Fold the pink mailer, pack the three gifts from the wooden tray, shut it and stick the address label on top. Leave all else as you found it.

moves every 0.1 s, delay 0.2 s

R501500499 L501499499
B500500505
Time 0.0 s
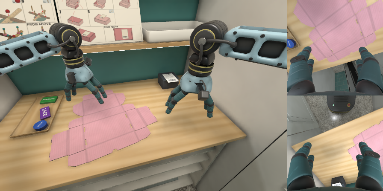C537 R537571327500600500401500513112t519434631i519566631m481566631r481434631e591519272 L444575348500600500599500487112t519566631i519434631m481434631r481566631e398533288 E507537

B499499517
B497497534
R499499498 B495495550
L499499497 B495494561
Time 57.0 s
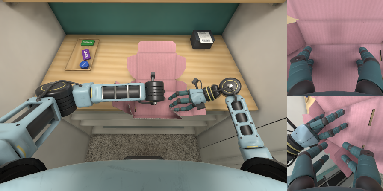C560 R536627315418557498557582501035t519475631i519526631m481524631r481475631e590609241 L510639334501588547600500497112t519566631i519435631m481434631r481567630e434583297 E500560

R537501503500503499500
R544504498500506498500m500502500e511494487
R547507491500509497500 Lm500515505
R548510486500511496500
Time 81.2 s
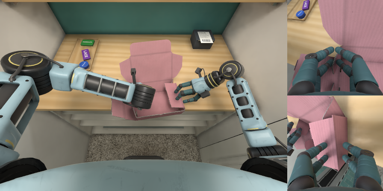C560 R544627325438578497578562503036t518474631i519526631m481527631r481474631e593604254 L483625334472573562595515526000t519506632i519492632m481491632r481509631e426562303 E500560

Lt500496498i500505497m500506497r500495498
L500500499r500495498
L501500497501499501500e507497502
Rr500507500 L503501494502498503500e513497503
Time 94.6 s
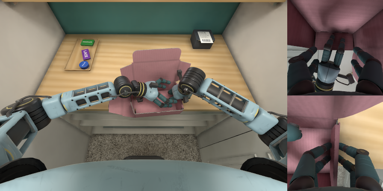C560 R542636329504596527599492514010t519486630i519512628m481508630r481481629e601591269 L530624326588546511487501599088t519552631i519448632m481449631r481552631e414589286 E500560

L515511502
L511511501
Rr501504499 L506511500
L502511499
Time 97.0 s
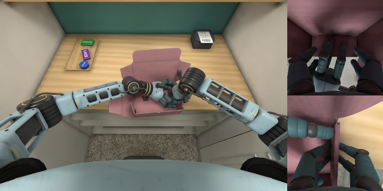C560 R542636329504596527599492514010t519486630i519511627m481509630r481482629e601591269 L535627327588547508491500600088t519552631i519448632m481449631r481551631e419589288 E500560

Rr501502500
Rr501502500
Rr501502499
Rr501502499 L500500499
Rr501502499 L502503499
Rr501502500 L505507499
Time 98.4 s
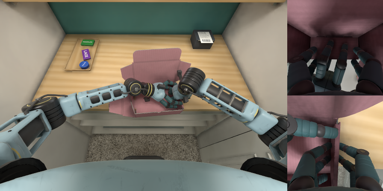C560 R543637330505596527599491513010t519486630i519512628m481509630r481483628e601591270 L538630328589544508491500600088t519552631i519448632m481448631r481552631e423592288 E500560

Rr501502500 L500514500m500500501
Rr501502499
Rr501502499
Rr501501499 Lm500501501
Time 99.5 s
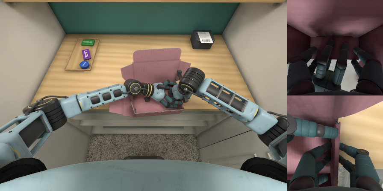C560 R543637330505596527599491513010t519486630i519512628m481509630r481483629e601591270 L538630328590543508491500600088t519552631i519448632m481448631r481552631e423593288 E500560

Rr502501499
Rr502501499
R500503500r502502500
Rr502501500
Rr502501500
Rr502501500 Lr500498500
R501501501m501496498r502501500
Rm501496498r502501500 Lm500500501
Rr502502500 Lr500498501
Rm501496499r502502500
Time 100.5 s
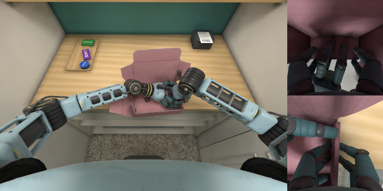C560 R543637330505596527599491514010t519486630i519512628m481509630r481482629e601591270 L538630328590543508491500600088t519552631i519448632m481448631r481552631e423593287 E500560

R501501501m501496499r502502500 Lr500498501
Rt499501499r502502499
Rm501496498r502502499
Rm501496498r502502499
Rr502502500
Rt500501500i500499500m500498500r501501500 L500517500r500497501
Rt501500500i500501500m500501500r500499500
Rt500498500i500503500m500503500r500498500 L500518499
Rt500497500r500497500
Rr500498500 Lm500501501r500498501
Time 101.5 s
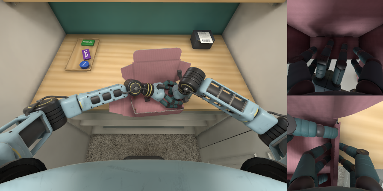C560 R543637330505596527599492514012t519485630i519513628m481510630r481481629e602591270 L538630328590543508491500600088t519552631i519448632m481448631r481551631e423593287 E500560

Rt500498500i500502501m500508500r500500501
Rt500498501i500504502m500509501r500501501
Rt500498501i500505503
Rt500498501r500500501 Lm500501500
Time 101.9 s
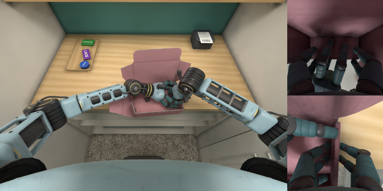C560 R543637330505596527599491514017t518482630i519515628m481515630r481480629e602591270 L538630328590543508491500600088t519552631i519448632m481448631r481552631e423593287 E500560

Ri500503501
Rt500499500i500502501r500499501
Rm500501500
hold
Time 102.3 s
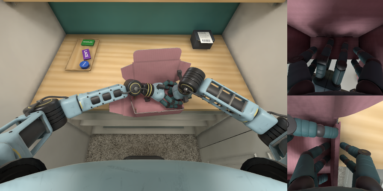C560 R543637330505596527599491514023t518480631i519519631m481520631r481480631e602591270 L538630328590543508491500600088t519552631i519448632m481448631r481552631e423593287 E500560

hold
R503502502
hold
R503502502
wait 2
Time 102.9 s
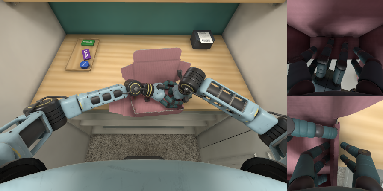C560 R543637331505596527599492514025t518479631i519521631m481521631r481479631e602591270 L538630328590543508491500600088t519552631i519448632m481448631r481552631e423593287 E500560

R499502501t500502500i500497500m500498500r500502500 L500514500r500497500
R497503500t500505500i500495500m500495500r500505500 L500510500m500501501
R497503500i500495500 L500506500
Rt500505500i500495500m500495500r500505500 L500502499r500497501
Rt500505500i500495500m500495500r500501500 L500502499m500502501
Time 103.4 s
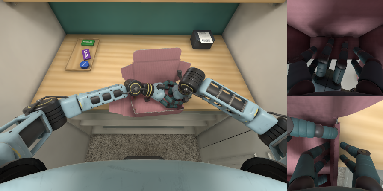C560 R543637330505596527599492514019t518483631i519518631m481518631r481481631e601592270 L538630328589544508491500600088t519552631i519448632m481448631r481552631e423592288 E500560

Rt500505500i500495500m500495500r500499500
Rt500505500i500497500m500495500 Lm500503501
Rt500499500i500500499m500495500
Ri500500499m500495500
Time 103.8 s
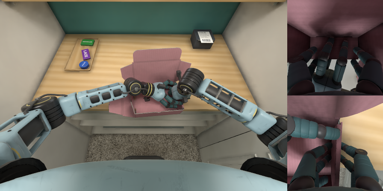C560 R542638330504596527599492514010t518487632i519514632m481512631r481482631e601592269 L537629327589546508491500600088t519552631i519448632m481448631r481551631e422591288 E500560

Rt500510496i500485494m500489495r500513495
Rt500519491i500473487m500478487r500526488 Lm500503500r500498500
Rt500525487i500466479m500469479r500534481
Rr500529483 Lm500504500
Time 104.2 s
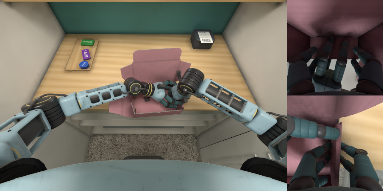C560 R542638330505596527599492514007t518488631i519512631m481509631r481485630e601592269 L537629327588546508491500600088t519552631i519448632m481448632r481551631e422591288 E500560

Rt500520490i500470481m500472482r500526485
Rt500518491i500471483m500474483r500524487 L500506499
Rt500517491i500473484m500475484r500522488 L500510499r500499500
R499500499t500516492m500476486r500521489 L500513499r500499501
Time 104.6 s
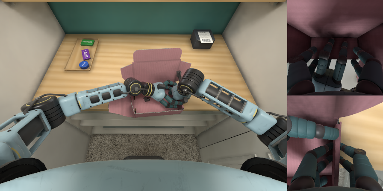C560 R542638330505596527599492513003t518491630i519510630m481508630r481488629e601592269 L537630327588546508491500600088t519552631i519448632m481448631r481551631e422591287 E500560

R499501499i500474485m500477486 L500516498m500505501
Rr500520490
Rt500515492i500475486 L501516499m500505501r500499501
Rm500478487
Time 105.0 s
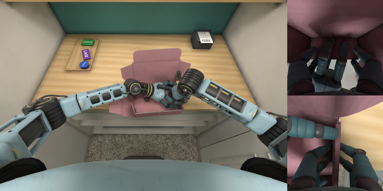C560 R543638330505596527599491513003t518491630i519510630m481508630r481488630e601592270 L538630328589544508491500600088t519552631i519448632m481448631r481552631e423592287 E500560

hold
hold
R499501499t500515493r500519491
Rt500508497i500486494m500487494r500511496
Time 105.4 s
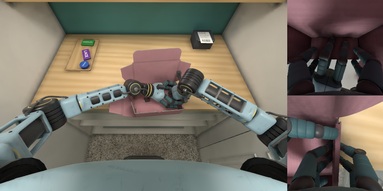C560 R543638331505596527599491513003t518491630i519510630m481508630r481488630e601592270 L538630328590543508491500600088t519552631i519448632m481448631r481552631e423593287 E500560

Rt500501500i500499500m500499500r500501500 L501516500
Rt500498500i500502500m500502500r500498500 Lm500505502
Rt500496500i500504500m500504500r500496500 Lr500498501
Rt500491500i500507500m500509500r500491500
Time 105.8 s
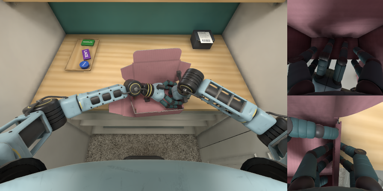C560 R543638331505596527599491513007t518489631i519513631m481510631r481487630e601592270 L538630328590543508491500600088t519552631i519448632m481448631r481552631e423593287 E500560

Ri500508499m500510499
Rm500508500r500496501
Rt500497500i500503500m500504500
hold
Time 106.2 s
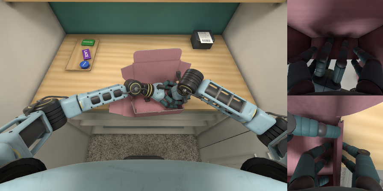C560 R542638330505596527599491514024t518481631i519521630m481520631r481479631e601592270 L538630328590543508491500600088t519552631i519448632m481448631r481552631e423593287 E500560

hold
Rt500490500i500509500m500509500r500491500 L501511500
L501506500r500497501
Ri500507500 L501499500
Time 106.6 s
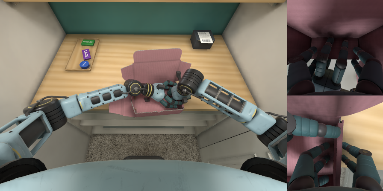C560 R542638330505596527599491514035t518474631i519525631m481525631r481475631e601592270 L538630328590544508491500600088t519552631i519448632m481449631r481552631e423593287 E500560

Rr500496500 L499491500m500504501
Rr500496500 L490484498
R500498499 L479477496501500501500m500500499r500499500
R499490498r500497500 L468472494504503502500m500497499r500501499
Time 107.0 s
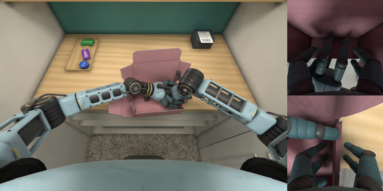C560 R542638329504596527599492514044t518470631i519530631m481530631r481471631e600592269 L536628327588546508491501600088t519552631i519448632m481452632r481550632e420590287 E500560

R499479498 L462467492507506503500m500497499r500502499
R499468499r500500501 L459462491511509505500m500498499
R500462500500502500500r500501500 L459461490515512507500
R501467499499512502500e501486515 L457466490519516509500
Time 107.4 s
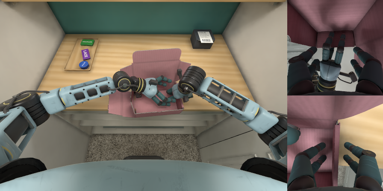C560 R542632329504596527599492514044t518470631i519530631m481530631r481469631e601590270 L524617325587549507496493600088t519552631i519448632m481449631r481551631e408583286 E500560

R502476499497523504500e501484516 L456475490523519510500
R503487498496532505500e501485515 L456485491526521511500
R504493499496536505500e498490512 L458493492527523512500
R504497498496537505500e498492510 L460497493528523513500
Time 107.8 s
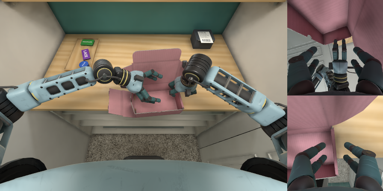C560 R543622329506597523599496491044t518470631i519530631m481530631r481470631e602585275 L508607322582558504518467593088t519552631i519448632m481448631r481551631e396574283 E500560

R504498498496538506500e499492508 L460499493528523513500
R504498498496538506500e501490508 L459500493528522512500
R504498498495538506500e500494505 L457502493528522511500
R504498499495538506500e501494504 L454505493529522509500
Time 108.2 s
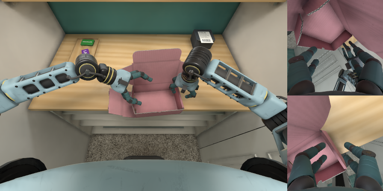C560 R544621329508599514581501442044t518470631i519530631m481530631r481470631e602582278 L492607319572569506551442564088t519552631i519448632m481448631r481551631e388568277 E500560

R504498498496538506500e502494503 L450509493529522508500
R505498498496538506500e503495501 L447512493530521506500
R505498498496537506500e504494501 L446514493529521505500
R505500498496536506500e504496499 L446517493525518506500
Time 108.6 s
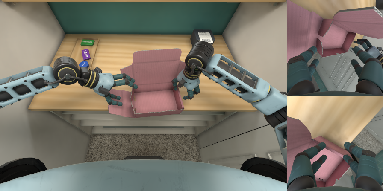C560 R546621328505600505545502411044t518470631i519530631m481530631r481470631e603580279 L474610317568572514568431524088t519552631i519448632m481448631r481551631e379562264 E500560

R504503498496533505500e503499497 L447521495520515507500
R503509499497523503500 L450524497512509509500
R502514499 L455527498505503510500
R501516499 L462525498501500510500
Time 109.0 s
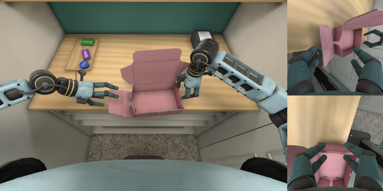C560 R547623328500600499511499401044t518470631i519530631m481530631r481470631e604579278 L455618316564574519576435497088t519552631i519448632m481448631r481551631e373555250 E500560

R500514499 L470520499499499508500
R501512498 L482512499
R501514499500500500500m500500501r500499501
hold
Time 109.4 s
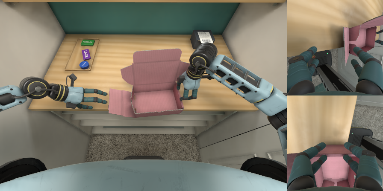C560 R547625329499600500510500400044t518470631i519530631m481529630r481470630e604580278 L445625317558579519581441497088t519552631i519448632m481448631r481551631e373553248 E500560

Rm500501502r500500502 L501500501500500501500
hold
R501513499
Rm500501503
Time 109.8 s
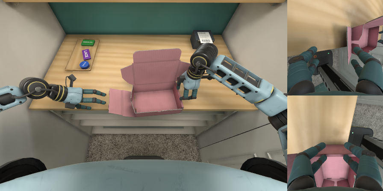C560 R547625329498600500509501400044t518470631i519530631m481530630r481470630e604580278 L445625317558579519581442497088t519552631i519448632m481448631r481551631e373553248 E500560

Rr500499502
Rm500502503
Rr500499502 L502500502
L503500503
Rm500503503r500499502
L502500503
Rr500499502
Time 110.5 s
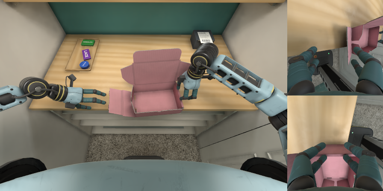C560 R547625329498600500509500400044t518470631i519530631m481529631r481470631e605580278 L445625317558579519581442497088t519552631i519448632m481448631r481551631e373554249 E500560

Rr500499502
hold
Rm500504502 L501501501t500491500i500507499m500510500r500491500
R501513499 L502504501t500488500i500511499m500513500r500488500
R501512500 L504507501t500488500i500511499m500513500r500488500
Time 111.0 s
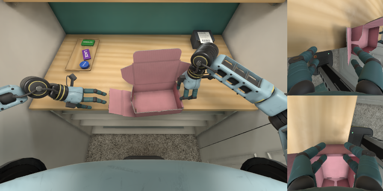C560 R547625329498600500509500400044t518470631i519530631m481529631r481470631e605580278 L445625317557579519581442497079t519547631i519451631m481453631r481547631e373554249 E500560

R501511500 L506510501t500495500i500511500m500506500r500495500
R501510500499499498500m500504502 L507513501t500495500i500506500m500505500r500495500
Rm500504502 L507514500500499500500t500499500i500501500m500501500r500499500
R501510499500499498500r500497501 L509514500t500494500i500508500m500509500r500491500
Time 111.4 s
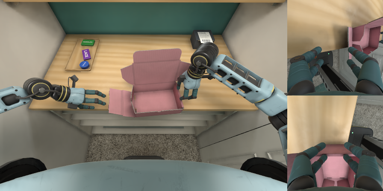C560 R547625329498600500510500400044t518470631i519530631m481530632r481471632e604580278 L447629317558579519581442498059t519538631i519462631m481462631r481539631e373556250 E500560

L515514501500500499500t500499500i500502500m500502500r500498500
L521513502500501496500t500491499i500513499m500513499r500487499
Rr500496501 L525507502501502490500t500501500i500499500m500499500r500501500
Rm500504501 L526498503502502485500t500502500r500502500
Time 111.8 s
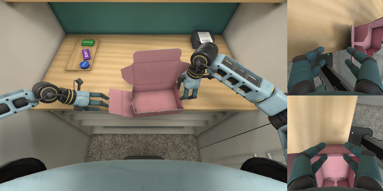C560 R547625329498600500510500400044t518470631i519530631m481530632r481471632e604580278 L451633317559578519580440498050t519533631i519467631m481468631r481533631e375560253 E500560

L526491504502502483500r500505500
L527487504502502486500
Rr500495501 L529484504501501491500
L531482504m500499500
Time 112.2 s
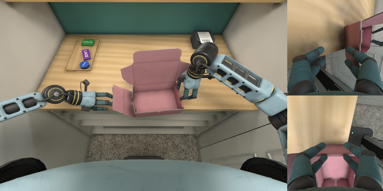C560 R547625329498600500510500400044t518470631i519530631m481530631r481471631e604580278 L461631318573566519568427494053t519535631i519465631m481466631r481535631e376563255 E500560

Rm500504501 L533482504500500499500
Rr500495501 L534484504500500501500
L534487504500500504500e509504523
Rr500494501 L535490503500499506500
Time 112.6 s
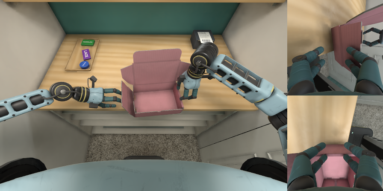C560 R547625329498600500510500400044t518470631i519530631m481530631r481471631e604580278 L472625320575564519566425494054t519535631i519465631m481465631r481535631e378566260 E500560

L536496503499499508500
L535503503499498509500
Rr500494501 L532513503499498511500
L527518504501497513500r500504501
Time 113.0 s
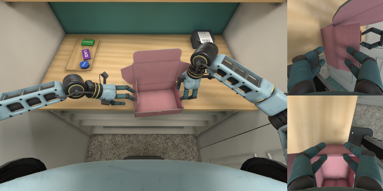C560 R547625329498600500510500400044t518470631i519530631m481530631r481471631e605580278 L485624321568571519573432495054t519535631i519465631m481465631r481532630e384569270 E500560

Rr500493501 L519517507504497515500r500505501
L511511510507496517500r500505501
L507508509505495519500
L505508506502495520500
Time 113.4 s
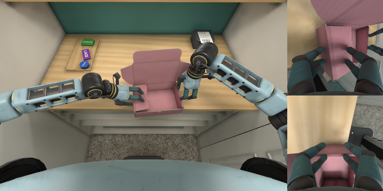C560 R547625329498600500510500400044t518470631i519530631m481530631r481471631e604580278 L491628323555580523583444495054t519535631i519465631m481465631r481536631e392574279 E500560

L505507503500495519500
L504505502499496515500r500499500
hold
Rm500505501 Lr500498500
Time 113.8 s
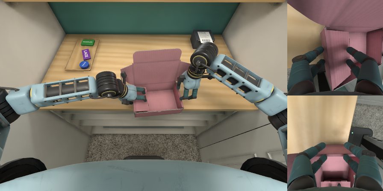C560 R547625329498600500510500400044t518470631i519530631m481530631r481471631e604580278 L492631325534590527594465500054t519535631i519465631m481465631r481538631e400576287 E500560

Rr500493501
Lr500498500
Rm500505502r500492502 Lr500497500
L500503501500499503500t500495500i500505500m500505500r500499500
